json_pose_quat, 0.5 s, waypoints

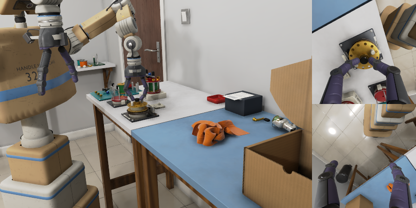R 335 -235 1083, 0 0 -100, 0 100 0, 126, tips 0 -74 146, 0 74 147. L 359 249 908, 0 0 -100, -91 -41 0, 20, tips 0 19 146, 0 -18 146. Base. Camera 822 -867 1236, -31 91 -29, 95 30 -5
{"right": {"position": [0.335, -0.235, 1.083], "rotation": [0.001, 0.000, -1.000, 0.001], "gripper": 0.126, "thumb": [0.000, -0.074, 0.146], "index": [0.000, 0.074, 0.147]}, "left": {"position": [0.359, 0.249, 0.908], "rotation": [0.001, 0.839, -0.544, 0.000], "gripper": 0.020, "thumb": [0.000, 0.019, 0.146], "index": [0.000, -0.018, 0.146]}, "base": [0.000, 0.000, 0.000]}

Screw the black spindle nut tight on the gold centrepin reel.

{"left": {"position": [0.358, 0.249, 0.915], "rotation": [0.001, 0.990, -0.142, 0.000], "gripper": 0.027, "thumb": [0.000, 0.022, 0.146], "index": [0.000, -0.022, 0.146]}}
